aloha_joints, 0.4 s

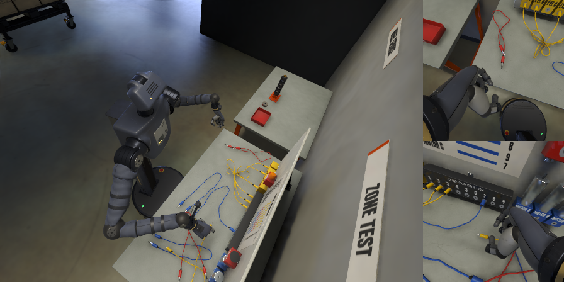R joints 8 58 -22 111 39 -51 61, 520 -306 111, 13 39 -91, 95 -31 0, 14, tips 17 27 106, 17 67 108, 7 44 74, -10 41 66, -22 39 59. L joints -18 38 32 119 63 -93 37, 357 377 139, -18 -59 -79, -84 -33 43, 13, tips 17 -27 106, 17 -67 108, 6 -43 74, -10 -40 66, -22 -39 59. Torso joints 814. Base. Camera 492 -571 1311, -9 57 -82, 95 30 11
[-0.307, 0.656, 0.552, 2.084, 1.102, -1.624, 0.641, 0.14, 0.017, -0.027, 0.106, 0.017, -0.067, 0.108, 0.006, -0.043, 0.074, -0.010, -0.040, 0.066, -0.022, -0.039, 0.059, 0.137, 1.006, -0.376, 1.945, 0.685, -0.892, 1.073, 0.14, 0.017, 0.027, 0.106, 0.017, 0.067, 0.108, 0.007, 0.044, 0.074, -0.010, 0.041, 0.066, -0.022, 0.039, 0.059, 0.814, 0.000, 0.000, 0.000]

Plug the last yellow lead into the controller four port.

[-0.307, 0.656, 0.552, 2.085, 1.102, -1.624, 0.641, 0.14, 0.017, -0.027, 0.106, 0.017, -0.067, 0.108, 0.006, -0.044, 0.074, -0.010, -0.040, 0.066, -0.022, -0.039, 0.059, 0.111, 0.929, -0.419, 1.814, 0.630, -0.778, 1.018, 0.14, 0.017, 0.027, 0.106, 0.017, 0.067, 0.108, 0.007, 0.044, 0.074, -0.010, 0.041, 0.066, -0.021, 0.039, 0.059, 0.814, 0.000, 0.000, 0.001]
